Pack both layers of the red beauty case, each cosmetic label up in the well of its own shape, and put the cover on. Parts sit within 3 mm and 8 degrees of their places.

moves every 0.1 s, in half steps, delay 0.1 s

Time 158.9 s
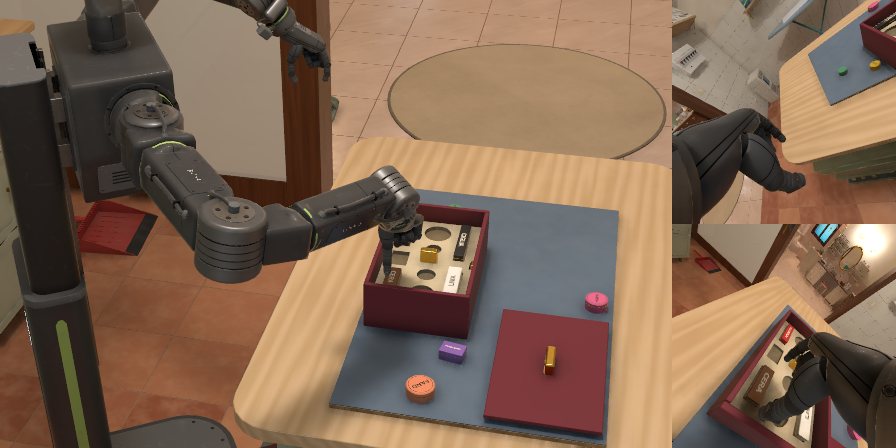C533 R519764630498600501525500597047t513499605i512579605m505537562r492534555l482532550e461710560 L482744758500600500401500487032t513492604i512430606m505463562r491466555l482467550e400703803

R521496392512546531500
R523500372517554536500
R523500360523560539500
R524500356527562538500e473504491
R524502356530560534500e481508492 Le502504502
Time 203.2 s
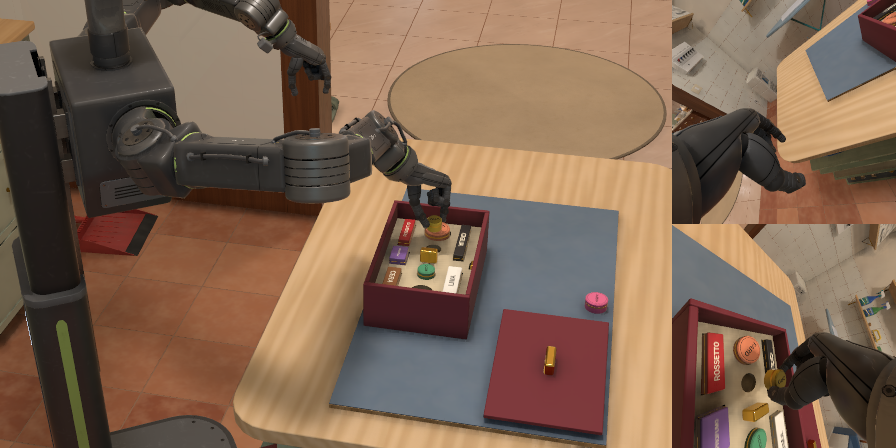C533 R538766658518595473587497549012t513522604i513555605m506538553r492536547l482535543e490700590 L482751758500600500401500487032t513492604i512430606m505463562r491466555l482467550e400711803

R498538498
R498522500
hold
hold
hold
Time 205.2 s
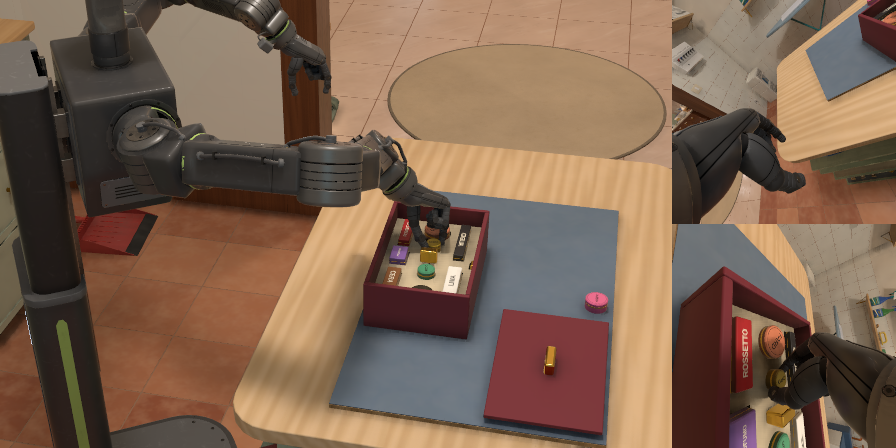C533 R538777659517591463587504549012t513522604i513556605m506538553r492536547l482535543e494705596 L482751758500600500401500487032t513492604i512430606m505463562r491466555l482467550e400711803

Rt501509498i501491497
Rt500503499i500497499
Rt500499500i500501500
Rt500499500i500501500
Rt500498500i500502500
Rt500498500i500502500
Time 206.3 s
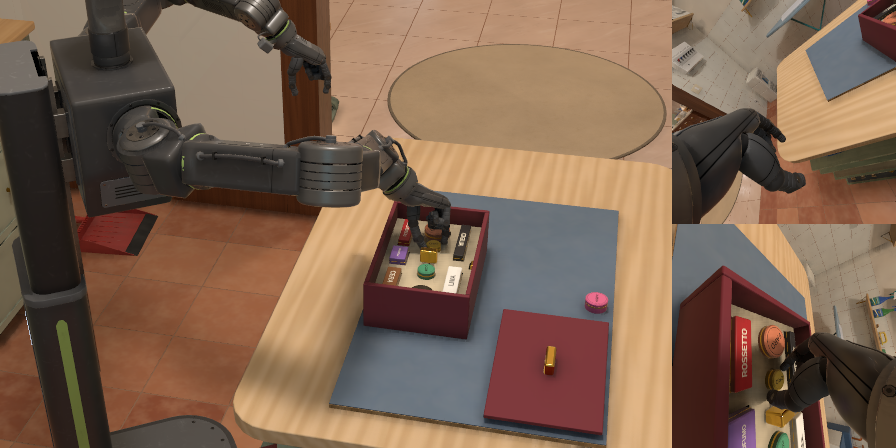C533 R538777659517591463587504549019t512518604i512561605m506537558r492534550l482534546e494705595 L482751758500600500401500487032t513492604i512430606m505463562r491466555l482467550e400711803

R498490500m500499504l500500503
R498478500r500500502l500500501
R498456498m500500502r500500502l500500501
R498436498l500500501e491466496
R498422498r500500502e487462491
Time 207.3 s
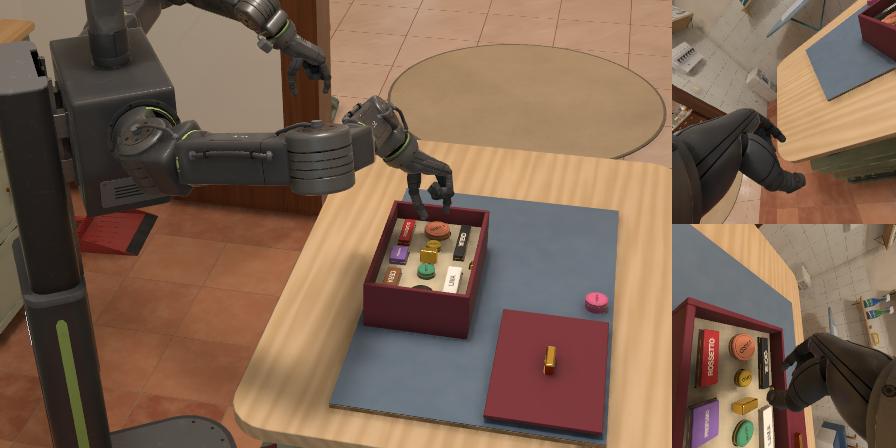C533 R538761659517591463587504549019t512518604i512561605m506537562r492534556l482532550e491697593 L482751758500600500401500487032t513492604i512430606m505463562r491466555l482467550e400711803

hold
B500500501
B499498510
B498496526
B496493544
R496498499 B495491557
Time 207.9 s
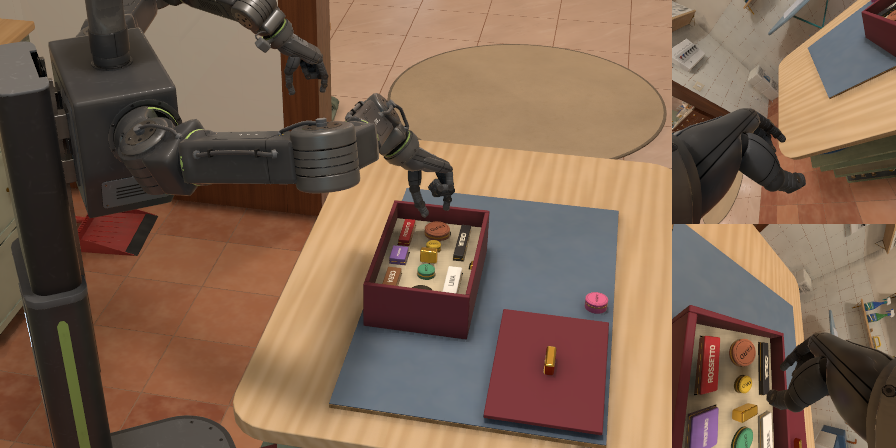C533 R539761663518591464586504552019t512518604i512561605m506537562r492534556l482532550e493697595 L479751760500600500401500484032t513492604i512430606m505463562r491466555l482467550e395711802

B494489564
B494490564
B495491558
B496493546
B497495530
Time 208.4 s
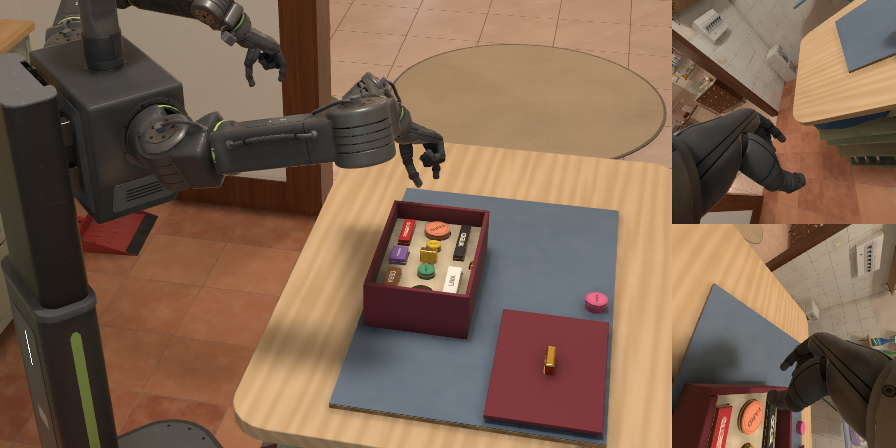C533 R536760691526591469571504570019t512518604i512561605m506537562r492534556l482532550e508697617 L455751772500600500408500461032t513492604i512430606m505463562r491466555l482467550e362711793

hold
hold
hold
hold
hold
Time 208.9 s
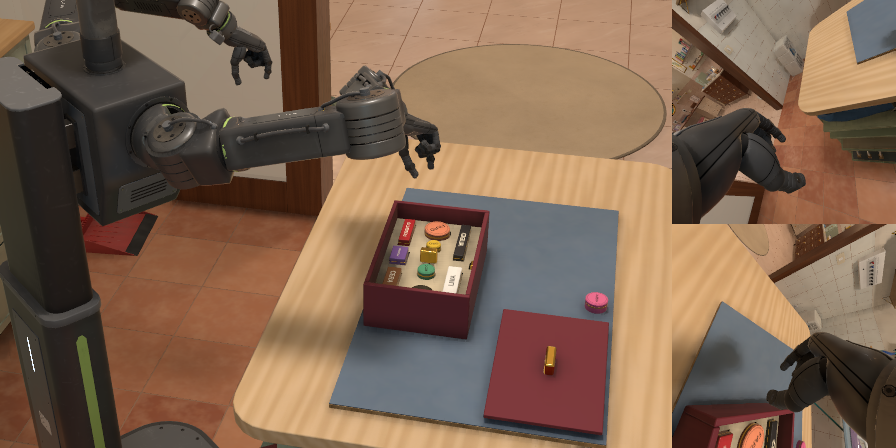C533 R535761695527591470569504572019t512518604i512561605m506537562r492534556l482532550e509697619 L452751774500600500409500458032t513492604i512430606m505463562r491466555l482467550e360711792

hold
R498492498e502494502 L498492498e502494500
R498478498e502478502 L498478498e502478500
R498460498e502460502 L498460498e502460500
R498448498e499448504 L498446498e502448500
R498446500e500448502 L498444500e502448500
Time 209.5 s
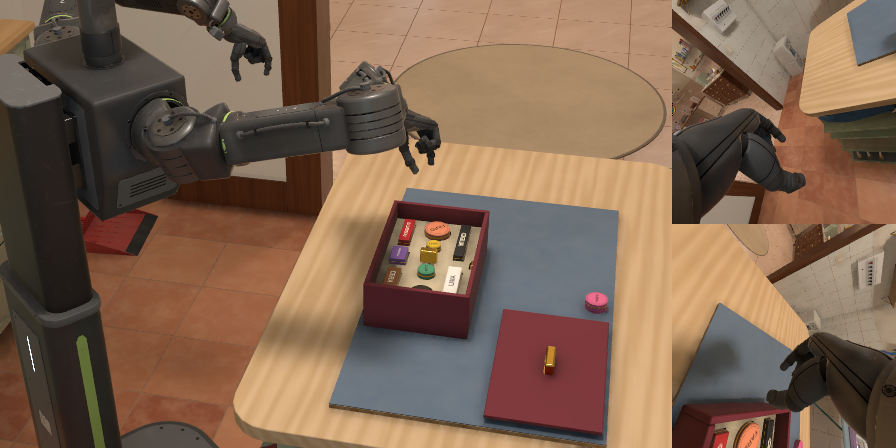C533 R535757695527591470569504572019t512518604i512561605m506537562r492534556l482532550e509694618 L452748774500600500409500458032t513492604i512430606m505463562r491466555l482467550e360707792

R498454500e501456504 L498454500e502456500
R498470500 L498472500e502474500
Le502490500
hold
hold
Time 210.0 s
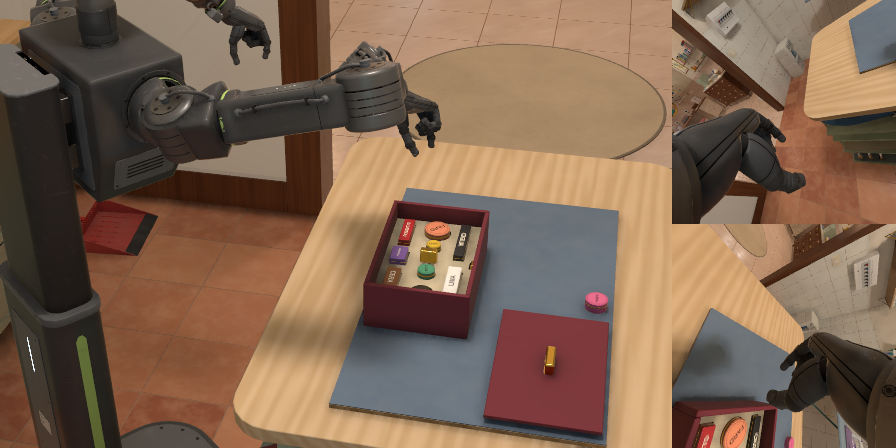C533 R535749695527591470569504572019t512518604i512561605m506537562r492534556l482532550e509686618 L452739774500600500409500458032t513492604i512430606m505463562r491466555l482467550e360700792

R498498498 L498498498
hold
Rt500497500i500502500
R508498491t500492500i500508500
R518500481498498500500t500491500i500508500
R540500461496498497500
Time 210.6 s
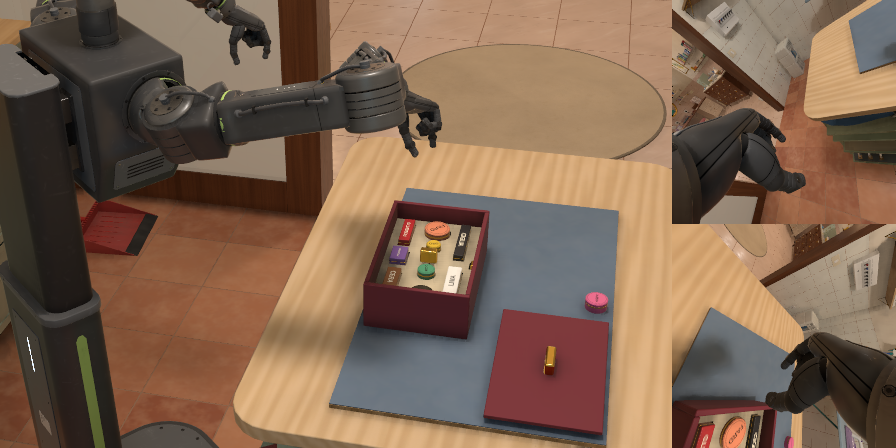C533 R536749694527591470569504573028t512511604i512568605m506537562r492534556l482532550e509686617 L452739774500600500409500458032t513492604i512430606m505463562r491466555l482467550e360700792

R562500443495496495500
R585498421495496495500e485514440
R600498407493496495500e483528431
R607498401493496495500
R612500398493494493500
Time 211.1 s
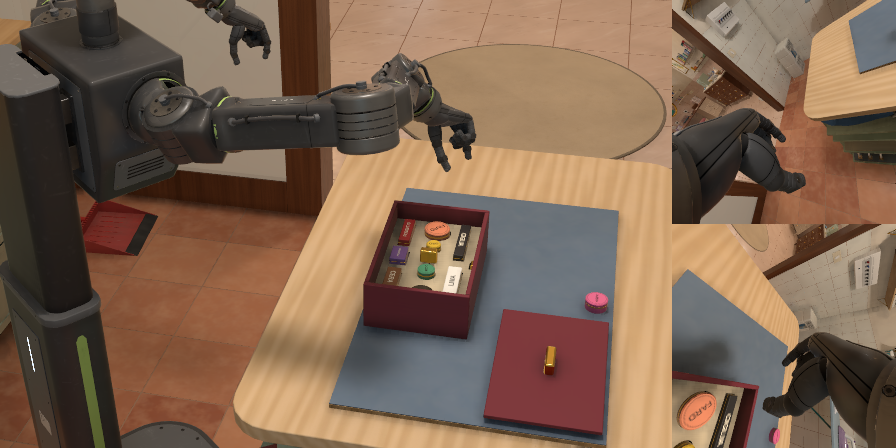C533 R552749681530589467567505574032t512508604i512570605m506537562r492534556l482532550e507689607 L452739773500600500409500458032t513492604i512430606m505463562r491466555l482467550e360700792

R612504398493494493500
R612508398491494492500
R611520399491494492500
R611532399492494490500
R611548399494494491500
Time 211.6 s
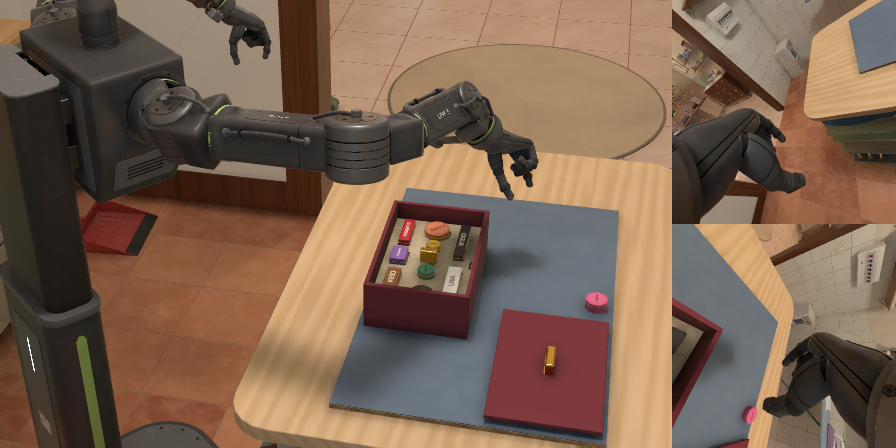C533 R577752659536586463564506577033t512508604i512570605m506537562r492534556l482532550e504695598 L452739773500600500409500458032t513492604i512430606m505463562r491466555l482467550e360700792

R609558399494494491500
R604566404494494491500
R596568413494496491500
R577570431495496493500
R557570450495498493500
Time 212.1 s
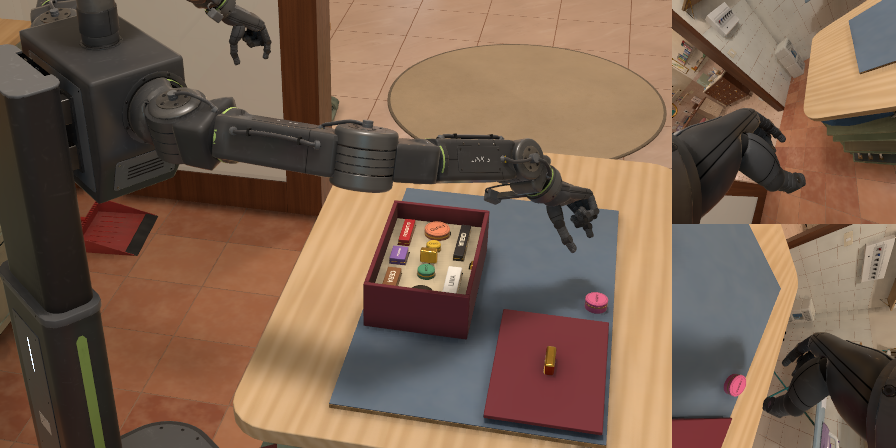C533 R600765638541582461561507579033t512508604i512570605m506537562r492534556l482532550e506702601 L452739773500600500409500458032t513492604i512430606m505463562r491466555l482467550e360700792

R532570472497498495500
R512568488
R502562498
R498554502
R497538504
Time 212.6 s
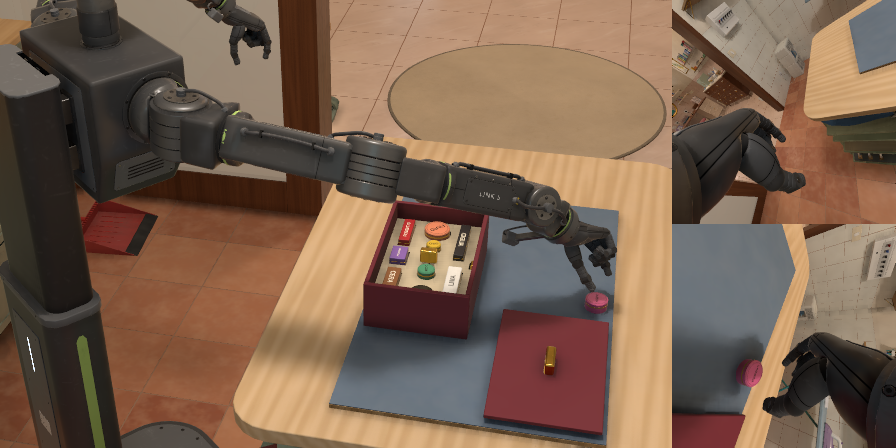C533 R607780632543581460560507580033t512508604i512570605m506537562r492534556l482532550e509712610 L452739773500600500409500458032t513492604i512430606m505463562r491466555l482467550e360700792

R496526501
R496512501
R496504501
hold
hold
hold
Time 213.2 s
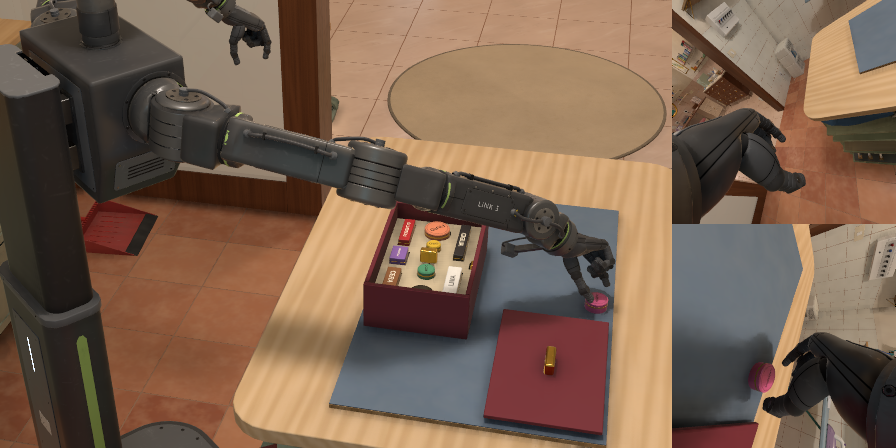C533 R607785633544581460560507580033t512508604i512570605m506537562r492534556l482532550e509716613 L452739773500600500409500458032t513492604i512430606m505463562r491466555l482467550e360700792

hold
R493496503
hold
hold
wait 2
R498512500
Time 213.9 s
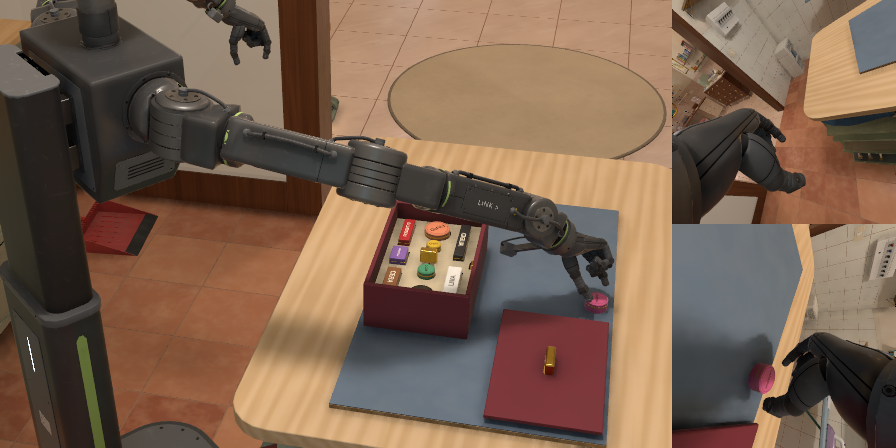C533 R606784633544581460560507580033t512508604i512570605m506537562r492534556l482532550e509715613 L452739773500600500409500458032t513492604i512430606m505463562r491466555l482467550e360700792

R498524502
R496528501
R496522501
R496512499
hold
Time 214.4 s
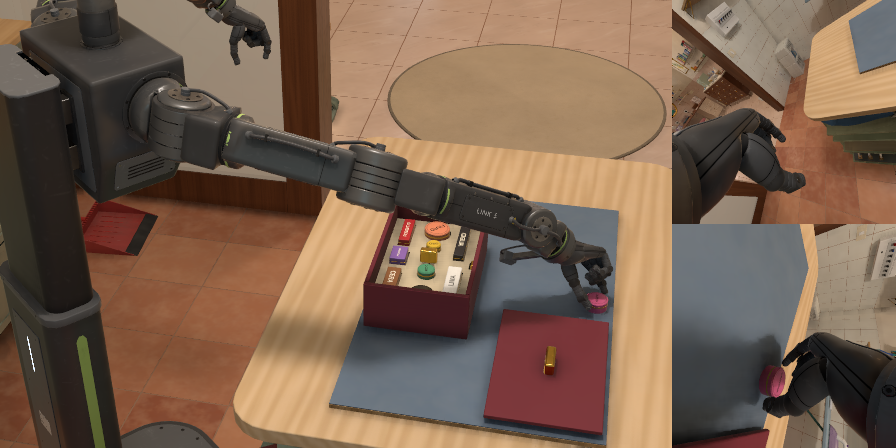C533 R606789633543581460560507580033t512508604i512570605m506537562r492534556l482532550e509719615 L452739773500600500409500458032t513492604i512430606m505463562r491466555l482467550e360700792

R496500499
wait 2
Rt500506500i500495500
hold
Rt500506500i500495500
Rt500504500i500495500
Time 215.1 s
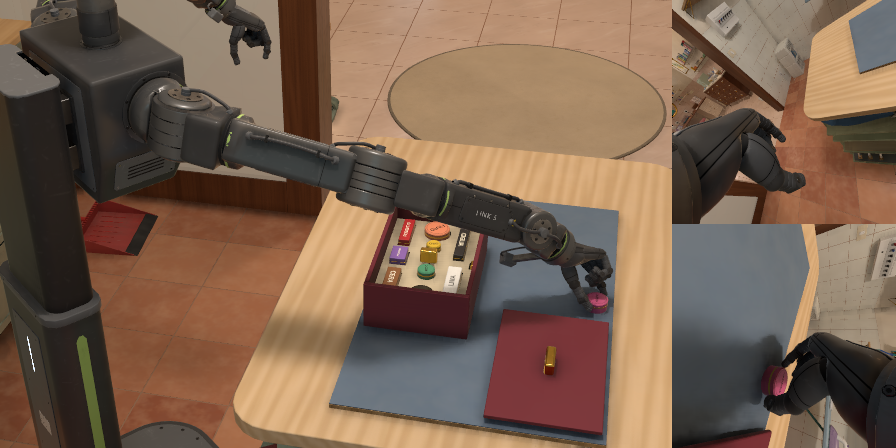C533 R606790633543581460560507580026t512513604i512566605m506537562r492534556l482532550e509719615 L452739773500600500409500458032t513492604i512430606m505463562r491466555l482467550e360700792

Rt500504500i500495500
Rt500504500i500494500
Rt500499500i500499500
Rt501504499i501495499r500500499l500501499
Rt501509499i501490498m500500497r500500498l500500498
Rt501513498i501488497r500500497
R496490499l501500498
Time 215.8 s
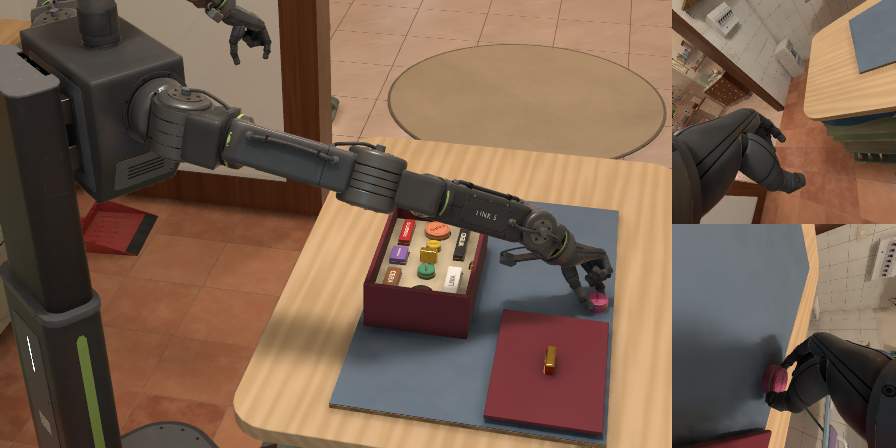C533 R606790633544581460560507580020t513516604i513560605m506537561r492534554l482533549e509719615 L452739773500600500409500458032t513492604i512430606m505463562r491466555l482467550e360700792

R496478501t501513497i502488497m500500497r500500498l501500498e503482496
R490456500r500500498e500460478
R476430499502502500500m500500497r500500498l500500498e494438450
R450406496502504500500m500500497r500500498l500500498e478426412
R416392492504506503500
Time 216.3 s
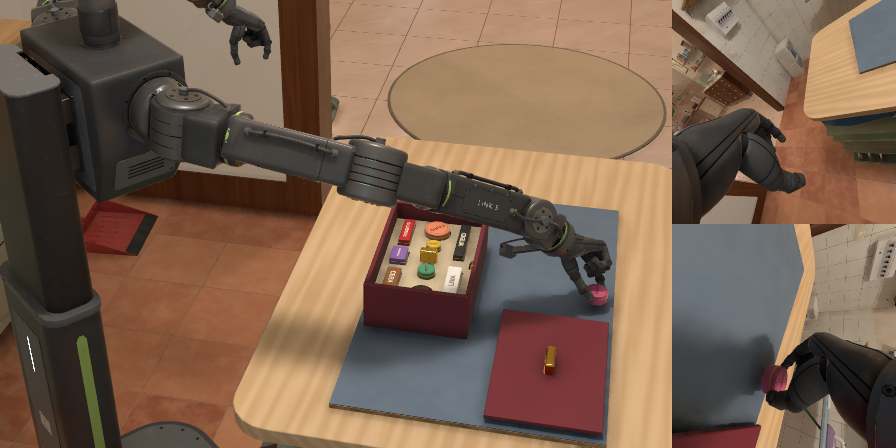C533 R605784633544581460560507580019t513517604i513560605m506537557r492534551l483533547e509713611 L452739773500600500409500458032t513492604i512430606m505463562r491466555l482467550e360700792

R386398490506510503500t500512498m500500498r500500498l500500498
R361418489507512503500
R349446489507512505500m500501498r500501498l500501499
R343470488505512505500
R341486487505512505500
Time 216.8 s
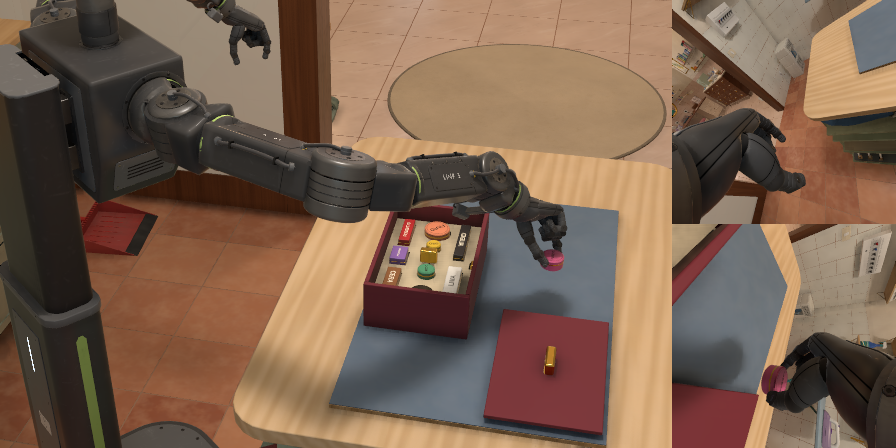C533 R582765631540583460565505576020t512516604i513560605m506537554r492534549l482533544e496704584 L452739773500600500409500458032t513492604i512430606m505463562r491466555l482467550e360700792

R342494485505514505500
R342498485507514507500t502513498r499501499l500501499
R346498486507514507500e413524442
R360498489505512505500
R383500491505510505500
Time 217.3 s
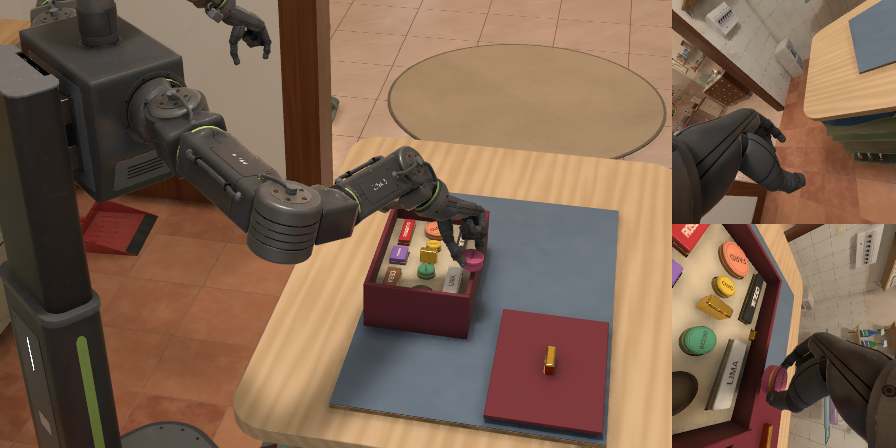C533 R545763628533586461573503569020t513517604i513560605m506538553r491535547l482535543e473710566 L452739773500600500409500458032t513492604i512430606m505463562r491466555l482467550e360700792

R416506494
R450516494
R474530497
R490544498
R496546499
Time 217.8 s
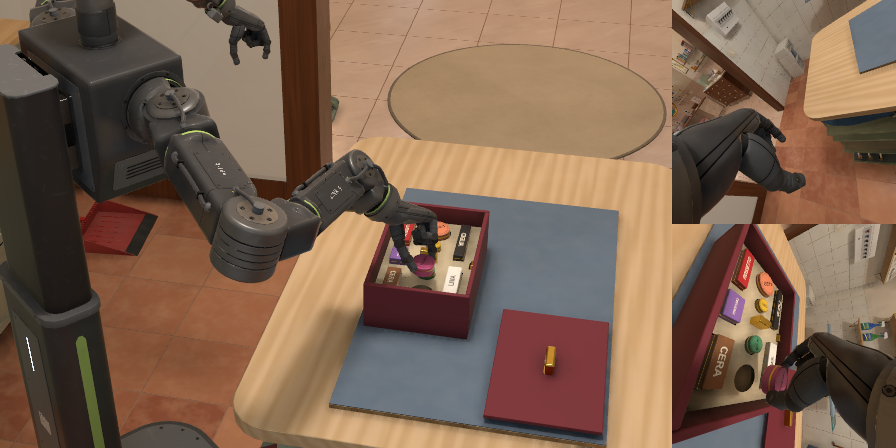C533 R531766627530587462575503566020t513517604i513560605m506538553r491535547l482535543e467711563 L452739773500600500409500458032t513492604i512430606m505463562r491466555l482467550e360700792

R498538500
R496524499
hold
hold
R498500498
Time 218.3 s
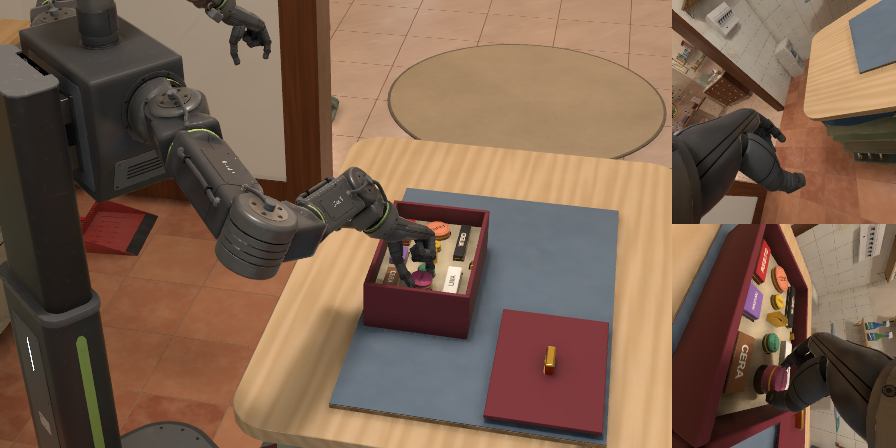C533 R531773627530587461575504566020t513517604i513560605m506538553r491535547l482535543e469710564 L452739773500600500409500458032t513492604i512430606m505463562r491466555l482467550e360700792

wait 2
R498504500
R498508500
R500512500
R500512500
R500508498
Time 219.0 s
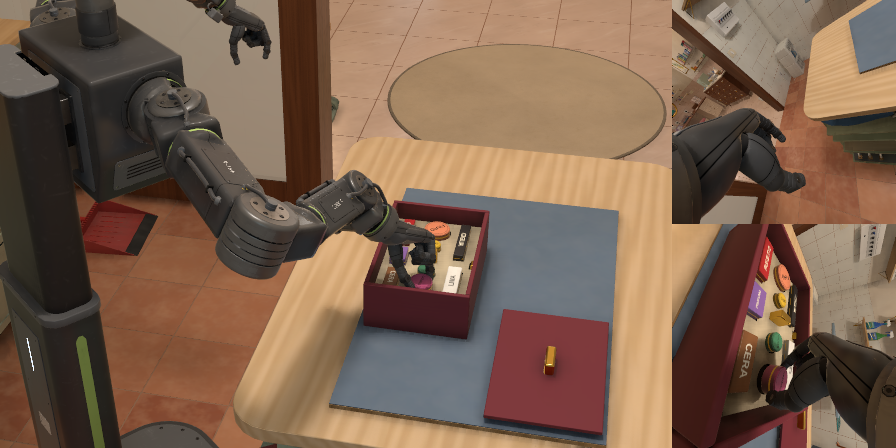C533 R531775627530587461575504566020t513517604i513560605m506538553r491535547l482535543e470710564 L452739773500600500409500458032t513492604i512430606m505463562r491466555l482467550e360700792

R498504498498500500500
R498502498493500497500
R496504501487500493500
R495506503483500491500
R495506507484500489500
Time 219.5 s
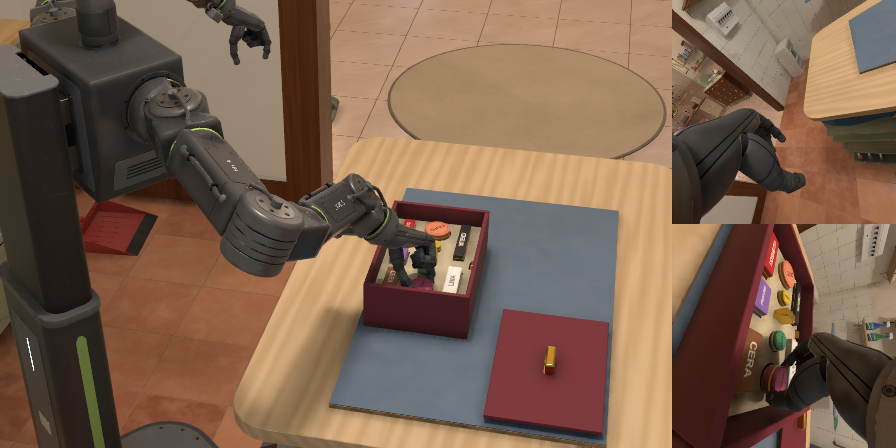C533 R531777627532585457575506566020t513517605i513560605m506538553r491535547l482535543e473710566 L452739773500600500409500458032t513492604i512430606m505463562r491466555l482467550e360700792

hold
hold
hold
hold
hold
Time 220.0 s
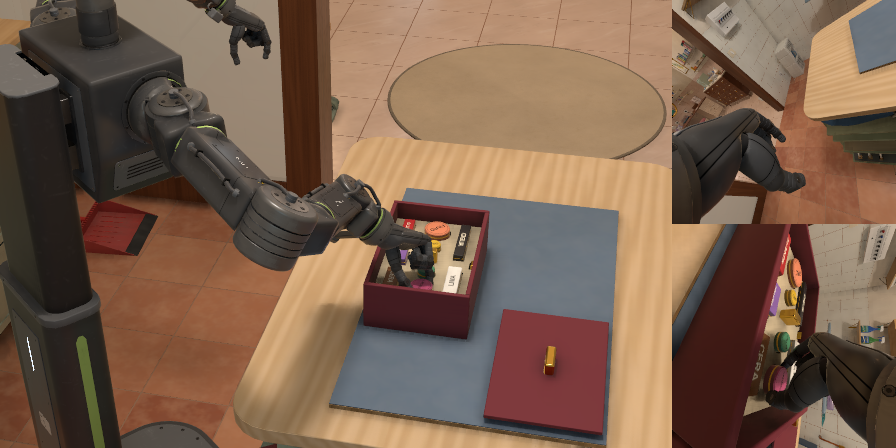C533 R531777627535581452575506566020t513517605i513560605m506538553r491535547l482535543e476710567 L452739773500600500409500458032t513492604i512430606m505463562r491466555l482467550e360700792

hold
R500500500
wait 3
Rt501510498i501491498r500501500
Rt500503500i500497500
Rt500499500i500501500r500499500
Rt500499500i500501500r500499500
Rt500498500i500502500
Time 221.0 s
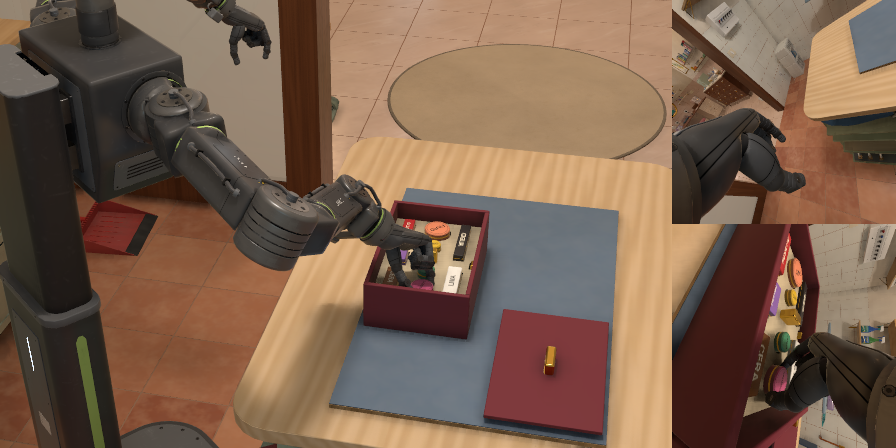C533 R531778627535581452575506566022t513515605i513562605m506538553r492535547l482535543e476710567 L452739773500600500409500458032t513492604i512430606m505463562r491466555l482467550e360700792

Rt500498500i500502500
Rt500496500i500504500m500500501r500500501l500500501
Rt500497500i500504500m500499505l501498502
Rm500498506r500499505l500499504
Rm500499506r500499504l500499503
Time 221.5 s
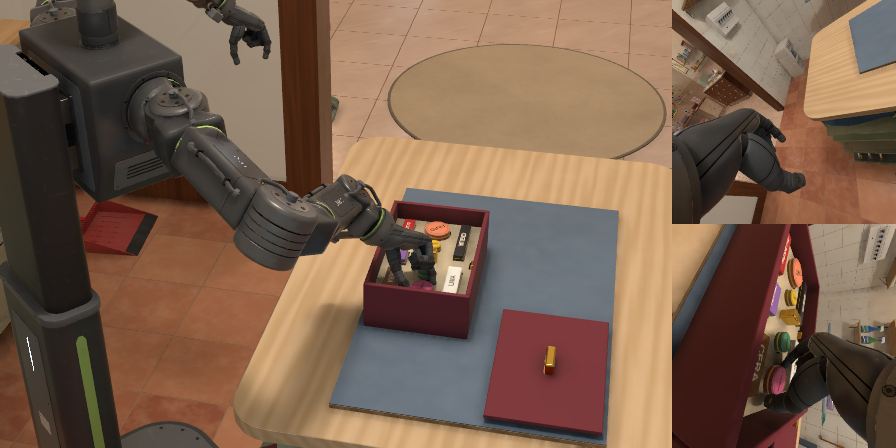C533 R531777627535581452575506566027t513511605i513566605m506536557r492534549l482533545e476710567 L452739773500600500409500458032t513492604i512430606m505463562r491466555l482467550e360700792

R498496498i500501500m499500505
R498490498r500500502l500500501
R498478500l500500501
R498458500m500500501r500500502l500500501
R501442496502500500500r500500502l501500501
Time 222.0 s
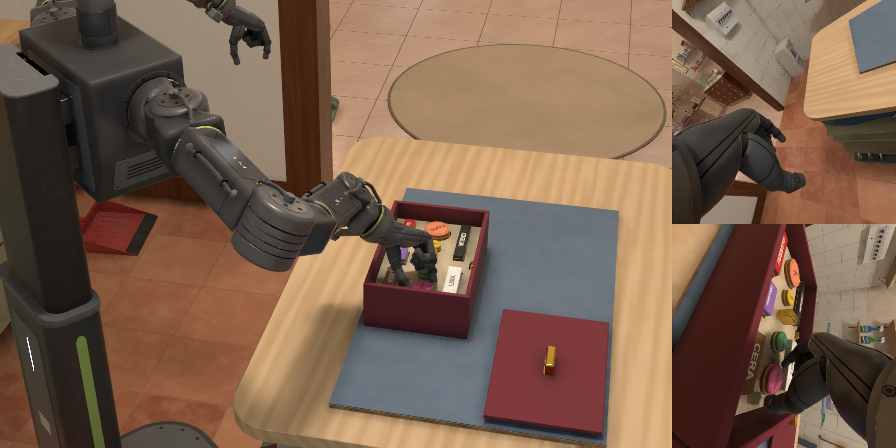C533 R531775627535581452575506566028t513511605i513567605m505536562r492534553l482533547e475710567 L452739773500600500409500458032t513492604i512430606m505463562r491466555l482467550e360700792

R511438488507500505500l501500501
R523446478514500511500l500500501
R539464467525500519500r500500501l500500502
R551478459532500523500
R551490459532500523500
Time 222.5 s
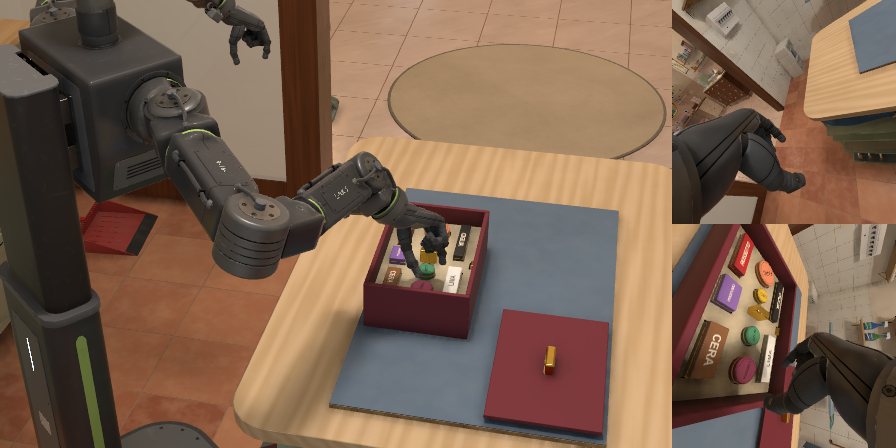C533 R535765624528588461575506566028t513511605i513567605m505536562r492534555l482533549e468710563 L452739773500600500409500458032t513492604i512430606m505463562r491466555l482467550e360700792

R541494465527502518500
R525500478518502510500
R510508490509500504500
R503512496
R498514500
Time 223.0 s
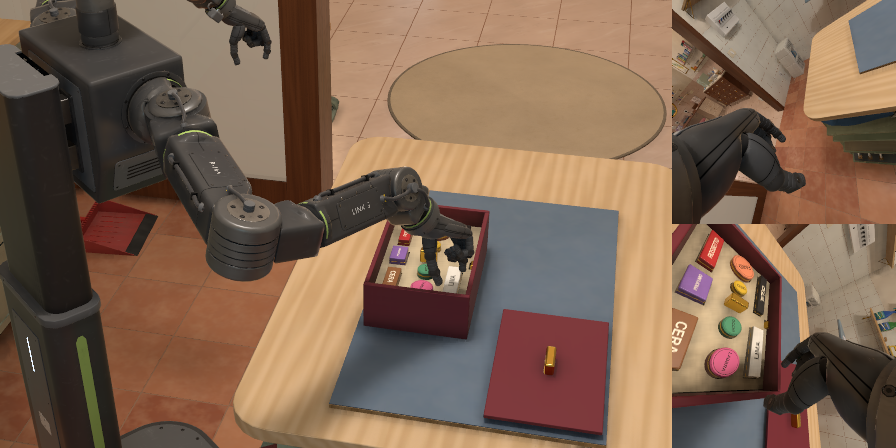C533 R542766619518595475574503567028t513511605i513567605m505536562r492534556l482533550e465709562 L452739773500600500409500458032t513492604i512430606m505463562r491466555l482467550e360700792

R498510500
hold
hold
hold
R498488498500502500500t500503500i500497500
R503478496500504500500t500505500i500495500
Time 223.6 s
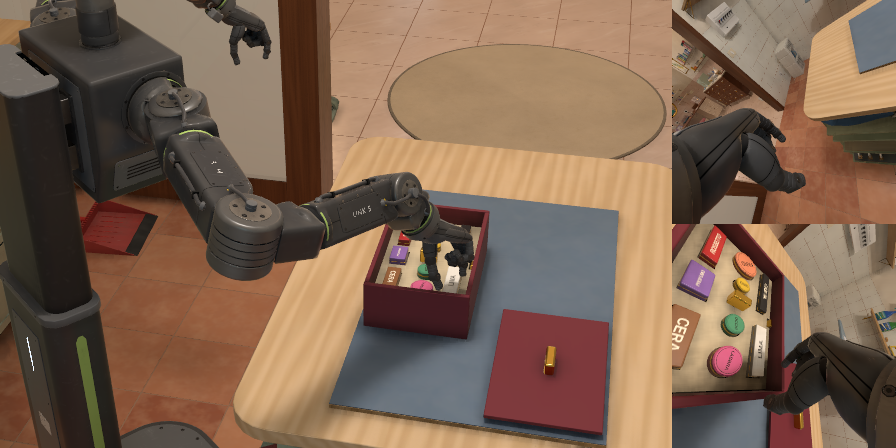C533 R542767619519595475574503567028t513511605i513567605m505536562r492534556l482533550e466709562 L452739773500600500409500458032t513492604i512430606m505463562r491466555l482467550e360700792

R517464487500514502500t500505500i500495500
R533456476502524502500t500505500i500495500
R557462458503540505500t500505500i500495500
R574476445505554505500t500501500i500499500
R590490434505566505500t500505499i500494499m500500499r500500499l500500499
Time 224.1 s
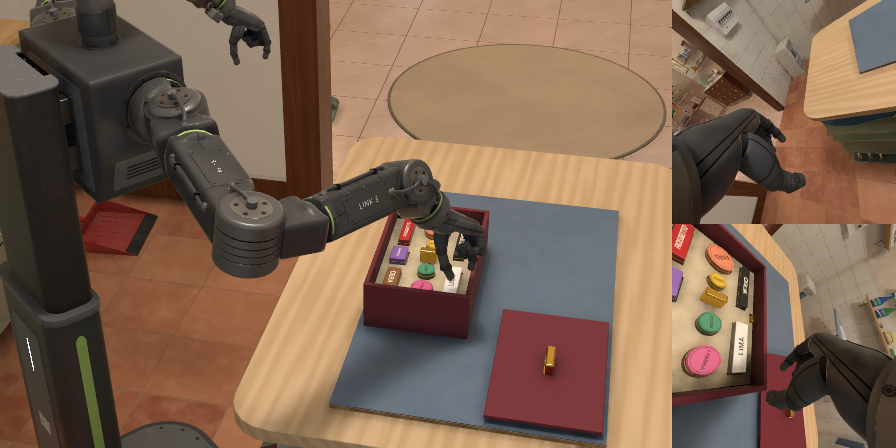C533 R549760614512596474584504554017t513518605i513559605m505536562r492534556l482533550e470708564 L452739773500600500409500458032t513492604i512430606m505463562r491466555l482467550e360700792

R598496427506572503500t500502500i500499500m500501500r500501500l501500500
R600496424506574503500t500504499i500496499r500500499
R599498423506572501500t499500500i500501500m500500501r500500501
R591502430504568501500t500499500
R579512440504558501500
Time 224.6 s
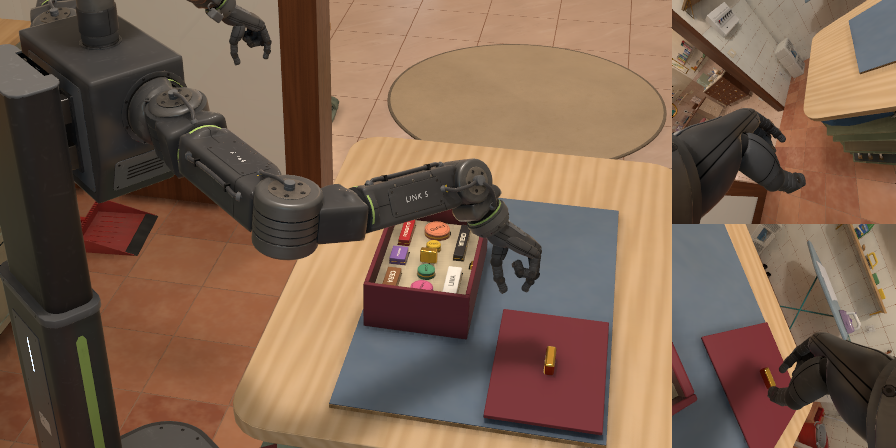C533 R568760600496597477599506510013t513522604i513557605m505537562r492534555l483533550e481706570 L452739773500600500409500458032t513492604i512430606m505463562r491466555l482467550e360700792

R558528454502544498500t500499500
R539544469500530498500
R518560483
R505570493498508498500
R500570498
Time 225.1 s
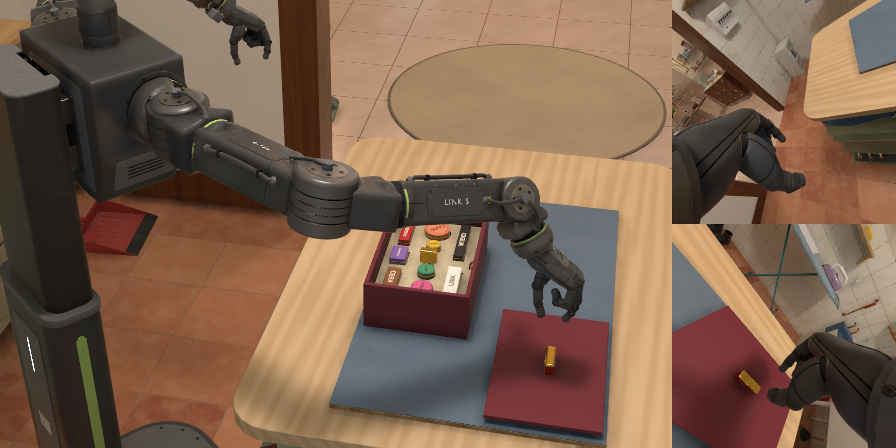C533 R580768590488598481597508478015t513520604i513558605m505536563r492534556l483533550e493706581 L452739773500600500409500458032t513492604i512430606m505463562r491466555l482467550e360700792

R498562500
R498544500
R496528499
R496514499
hold
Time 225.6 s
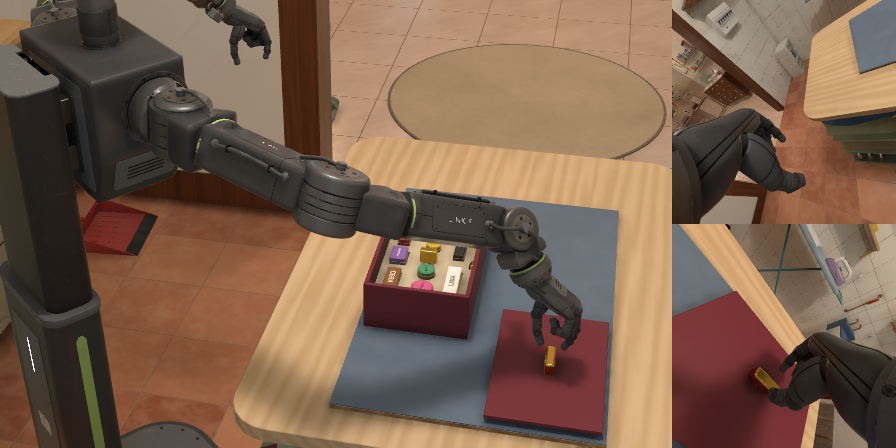C533 R581780590489598481597507477015t513520604i513558605m505536563r492534556l483533550e495708583 L452739773500600500409500458032t513492604i512430606m505463562r491466555l482467550e360700792

hold
hold
R498516502e512498511
R498532500
R500536500
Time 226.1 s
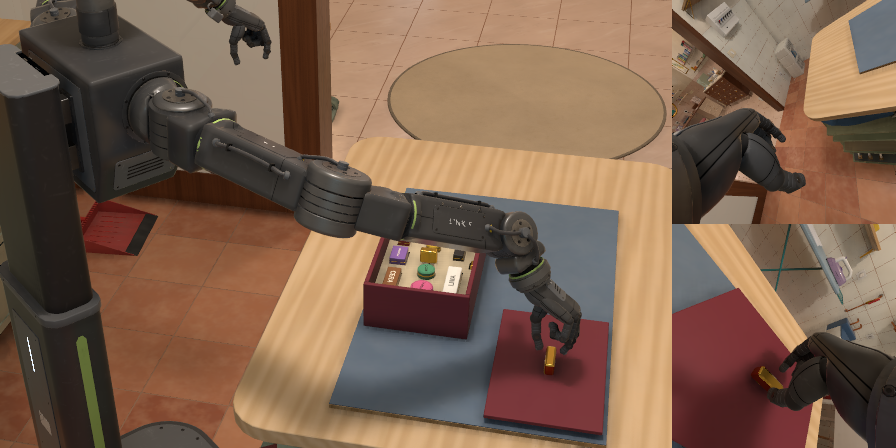C533 R581782590489598481597507477015t513520604i513558605m505536563r492534556l483533550e495708584 L452739773500600500409500458032t513492604i512430606m505463562r491466555l482467550e360700792

R498528500
R498516500
hold
hold
R496498501
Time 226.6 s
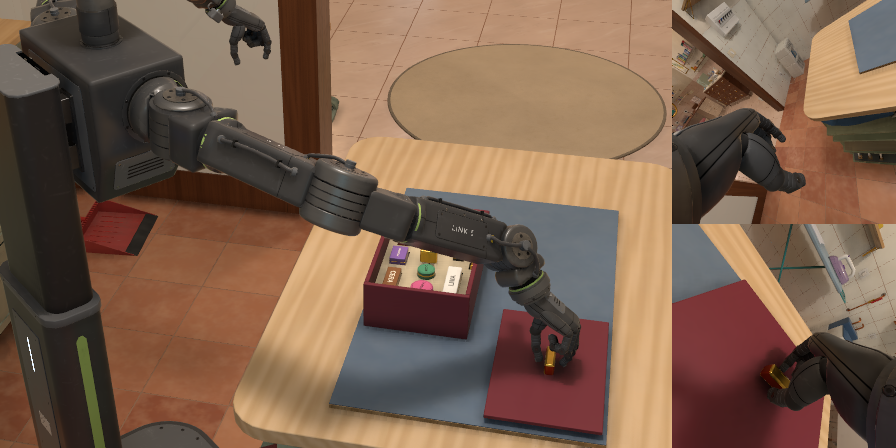C533 R581787590489598481597507477015t513520604i513558605m505536563r492534556l483533550e497709586 L452739773500600500409500458032t513492604i512430606m505463562r491466555l482467550e360699792

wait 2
Rt500502500i499499500
Rt500504500i499497500
Rt500504500i500496500
Rt500504500i500496500
Rt500503500i500496500
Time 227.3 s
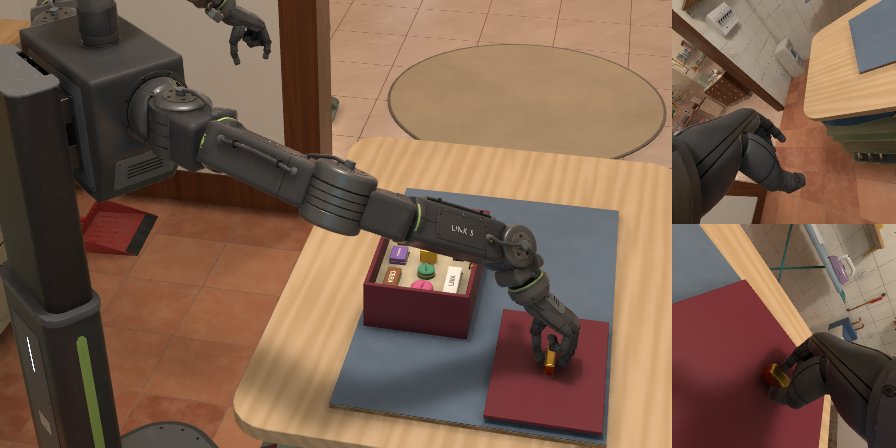C533 R581787590489598481597507477010t513523604i512556605m505536562r492534556l483533550e497709586 L452739773500600500409500458032t513492604i512430606m505463562r491466555l482467550e360699792

Rt500503500i500496500
Rt500499500i501496500
Ri501496500
Rt500503499i500498499r500500499
Rt501508498i501493498m500500498r500500498l500500498
Rt501510498i501492497m500500497r500500497
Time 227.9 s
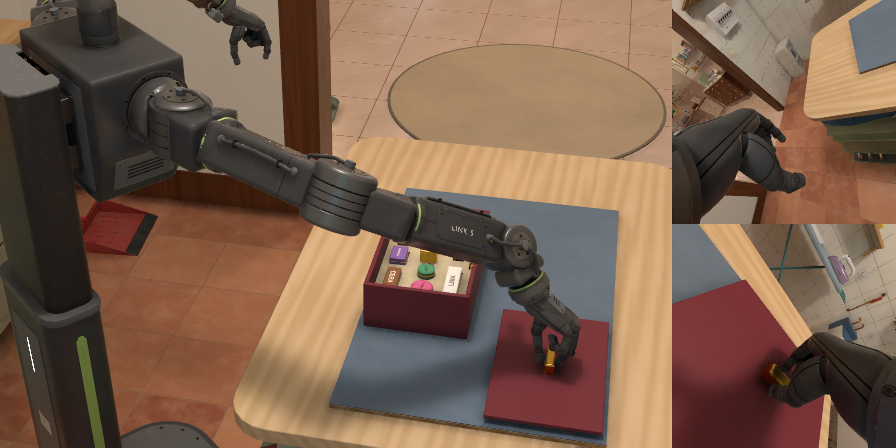C533 R581787590489598481597507477007t513525604i513551605m505536562r492534556l483533550e497709586 L452739773500600500409500458032t513492604i512430606m505463562r491466555l482467550e360699792

Rl500500498
Rm500500497r500500498l500500498e498516500
Rr500500498e494518497
Rt500508498m500500497r500500498l500500498e493528495
Re489530492
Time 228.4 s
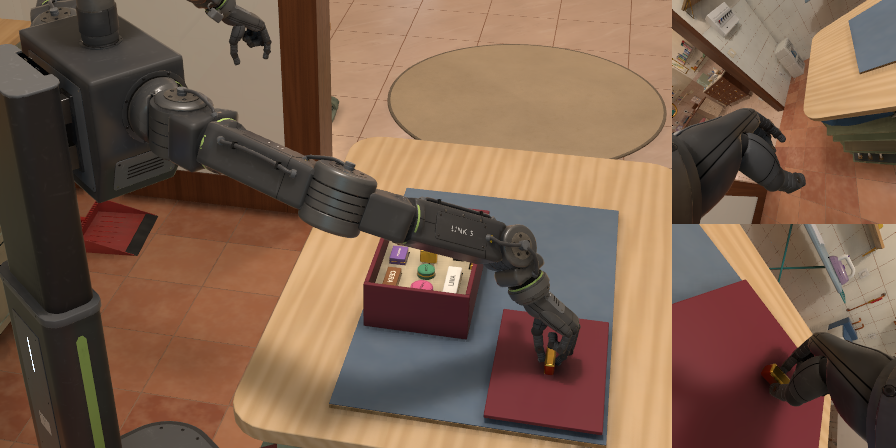C533 R581787590489598481597507477005t513526604i513551605m505537558r492534552l482533547e497709586 L452739773500600500409500458032t513492604i512430606m505463562r491466555l482467550e360700792

Rm500500497r500500498l500501498
Re494522497
Re493524497
R498498500m500500498r500501498l500501498e491528496
Re494528499
